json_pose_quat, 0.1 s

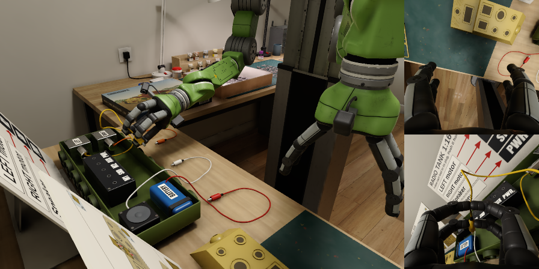R 553 1 133, 94 29 -19, 2 -60 -80, 0, tips 18 -6 130, 18 4 130, -18 10 128, -18 -11 129. L 365 383 168, 0 0 -100, 31 -95 0, 126, tips 18 74 147, 18 -74 147, -18 -74 147, -18 74 147. Base. Camera 721 554 420, -49 -74 -46, -83 55 0
{"right": {"position": [0.553, 0.001, 0.133], "rotation": [0.372, -0.732, 0.246, -0.514], "gripper": 0.000, "thumb": [0.018, -0.006, 0.130], "index": [0.018, 0.004, 0.130], "middle": [-0.018, 0.010, 0.128], "ring": [-0.018, -0.011, 0.129]}, "left": {"position": [0.365, 0.383, 0.168], "rotation": [0.002, -0.988, -0.156, 0.001], "gripper": 0.126, "thumb": [0.018, 0.074, 0.147], "index": [0.018, -0.074, 0.147], "middle": [-0.018, -0.074, 0.147], "ring": [-0.018, 0.074, 0.147]}, "base": [0.000, 0.000, 0.000]}

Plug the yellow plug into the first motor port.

{"right": {"position": [0.569, 0.019, 0.140], "rotation": [0.352, -0.732, 0.107, -0.573], "thumb": [0.018, 0.013, 0.113], "index": [0.018, -0.024, 0.103], "middle": [-0.018, -0.017, 0.106], "ring": [-0.018, 0.017, 0.106]}}
